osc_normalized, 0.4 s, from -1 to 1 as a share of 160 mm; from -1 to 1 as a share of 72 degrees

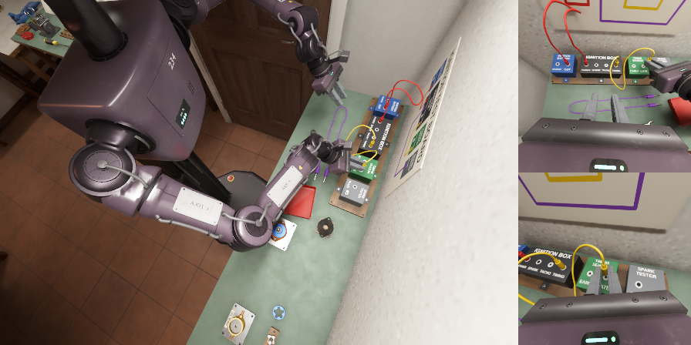R 624 31 959, 82 0 -57, 0 -100 -1, 10. L 538 233 1061, 56 -24 -79, -38 -92 0, 23. Base. Camera 442 -338 1759, -20 36 -91, 98 14 -16

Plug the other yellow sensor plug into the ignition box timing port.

[0.000, 0.003, -0.056, 0.000, 0.000, 0.000, 0.99, 0.000, 0.000, 0.000, 0.000, 0.000, 0.000, 0.58, 0.000, 0.000, 0.000]
